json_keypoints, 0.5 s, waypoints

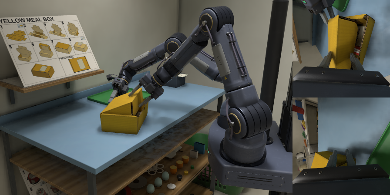R 656 -170 872, 23 75 -63, 1 -64 -76, 26. L 506 -73 933, 72 2 -69, -69 -1 -72, 57. Base. Camera 216 1127 1346, 19 -93 -31, -98 -20 1
{"right": {"points": [628.7, -259.2, 946.7, 655.9, -154.9, 889.2, 656.4, -184.5, 854.1]}, "left": {"points": [419.7, -75.3, 1016.6, 479.6, -73.6, 905.8, 532.7, -72.8, 961.1]}, "base": [0.0, 0.0, 0.000]}

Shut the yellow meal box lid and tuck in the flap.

{"right": {"points": [628.7, -259.3, 946.4, 655.9, -151.7, 892.8, 656.4, -187.8, 850.0]}, "left": {"points": [441.8, -75.5, 1033.5, 471.5, -73.7, 911.2, 536.2, -71.9, 950.5]}}
